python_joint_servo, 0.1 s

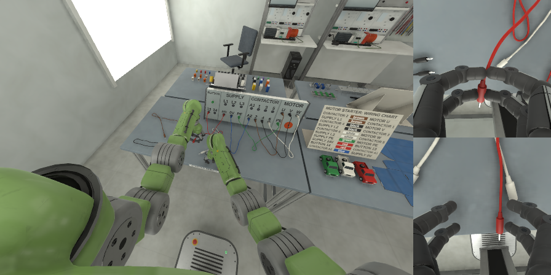R joints -32 24 19 50 142 105 -88, 552 76 875, 13 -1 -99, -5 -100 1, 68, tips 19 -42 144, 18 42 144, -18 42 144, -18 -42 144. L joints 3 24 51 17 38 -114 121, 630 230 963, 0 0 -100, -5 -100 0, 0, tips 19 12 130, 18 -2 129, -18 -12 133, -18 10 133. Torso joints 810. Base. Head 14 50. Camera 110 21 1652, 62 16 -77, 25 -97 0
right.servo_j([-0.565, 0.411, 0.338, 0.881, 2.476, 1.840, -1.537])
right.gripper.move(0.068)
right.move_thumb(0.019, -0.042, 0.144)
right.move_index(0.018, 0.042, 0.144)
right.move_middle(-0.018, 0.042, 0.144)
right.move_ring(-0.018, -0.042, 0.144)
left.servo_j([0.057, 0.426, 0.893, 0.305, 0.656, -1.987, 2.116])
left.gripper.move(0.000)
left.move_thumb(0.019, 0.012, 0.130)
left.move_index(0.018, -0.002, 0.129)
left.move_middle(-0.018, -0.012, 0.133)
left.move_ring(-0.018, 0.010, 0.133)
torso.move(0.810)
base.move(0.000, 0.000, 0.000)
head.move(0.252, 0.875)

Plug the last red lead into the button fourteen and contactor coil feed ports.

right.servo_j([-0.568, 0.418, 0.322, 0.874, 2.490, 1.810, -1.520])
right.move_index(0.018, 0.041, 0.143)
left.servo_j([0.057, 0.427, 0.894, 0.304, 0.657, -1.988, 2.116])
left.move_thumb(0.018, 0.004, 0.125)
left.move_index(0.018, 0.009, 0.121)
left.move_middle(-0.018, 0.009, 0.120)
left.move_ring(-0.018, -0.010, 0.120)
